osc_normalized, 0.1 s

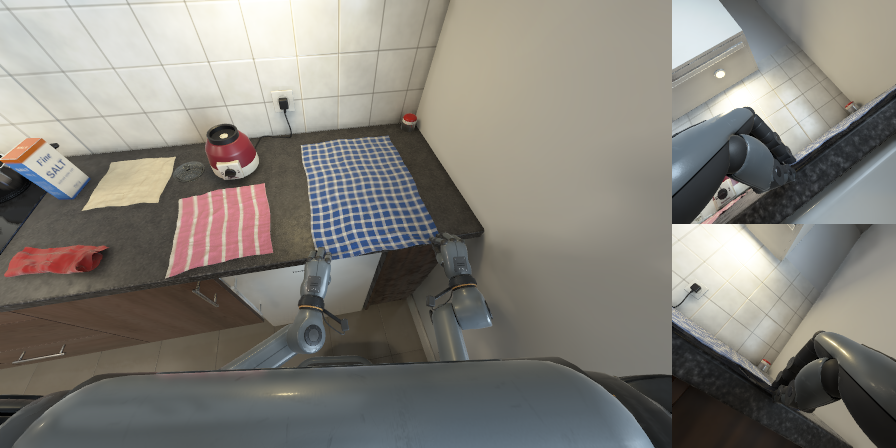R 470 -319 915, 81 2 -58, 58 0 81, 0, tips 16 40 125, 24 51 125, 6 50 126, -13 47 121. L 428 17 914, 81 -11 -57, -57 8 -82, 0, tips 16 -37 124, 24 -52 125, 6 -52 125, -13 -48 121. Base. Head -2 55. Camera 122 -2 1521, 57 -2 -82, -3 -100 0

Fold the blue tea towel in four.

[-0.006, 0.006, 0.043, 0.001, 0.014, 0.000, 1.00, 0.000, 0.000, 0.000, 0.000, 0.000, 0.000, 0.000, 0.000, 0.000, 0.000, 0.000, 0.000, -0.006, 0.013, 0.043, 0.000, 0.014, 0.000, 1.00, 0.000, 0.000, 0.000, 0.000, 0.000, 0.000, 0.000, 0.000, 0.000, 0.000, 0.000, 0.000, 0.000, 0.000, 0.000, 0.000, 0.000]
